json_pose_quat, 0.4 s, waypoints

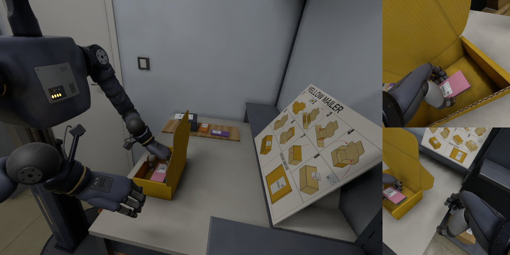R 462 -201 169, -9 33 -94, 97 26 0, 59, tips 15 10 124, 21 84 125, 4 84 125, -13 85 121, -28 87 109. L 444 73 31, 0 0 -100, -100 -5 0, 51, tips 15 -13 125, 21 -78 125, 4 -78 125, -13 -78 121, -28 -75 109. Base. Camera 702 -480 564, -21 86 -47, 97 26 4
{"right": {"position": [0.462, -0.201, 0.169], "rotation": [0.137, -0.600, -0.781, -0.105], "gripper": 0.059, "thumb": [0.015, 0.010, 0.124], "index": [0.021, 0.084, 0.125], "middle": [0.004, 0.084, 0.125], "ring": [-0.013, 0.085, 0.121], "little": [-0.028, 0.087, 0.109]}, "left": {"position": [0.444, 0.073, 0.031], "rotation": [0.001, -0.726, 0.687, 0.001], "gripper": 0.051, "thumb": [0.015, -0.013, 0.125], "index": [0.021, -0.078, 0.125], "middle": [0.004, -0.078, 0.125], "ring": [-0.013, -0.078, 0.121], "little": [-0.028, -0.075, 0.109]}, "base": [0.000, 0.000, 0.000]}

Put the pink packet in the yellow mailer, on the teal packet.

{"right": {"position": [0.462, -0.201, 0.170]}, "left": {"position": [0.445, 0.073, 0.031], "gripper": 0.058, "thumb": [0.014, -0.008, 0.125], "index": [0.021, -0.082, 0.126], "middle": [0.004, -0.082, 0.125], "ring": [-0.013, -0.082, 0.121], "little": [-0.028, -0.079, 0.109]}}
